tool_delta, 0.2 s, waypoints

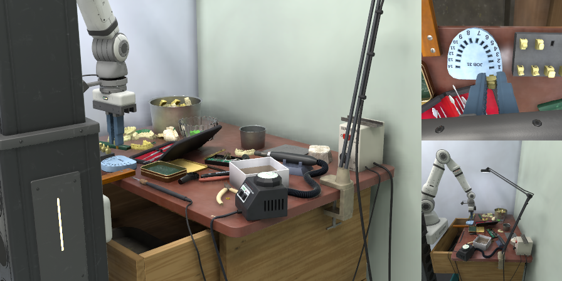R -238 406 1470, 0 100 0, -72 0 69, 12. Base. Camera 469, -1 27 96, 100 2 0

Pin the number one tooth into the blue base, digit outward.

R501501512500500501488 B500500500
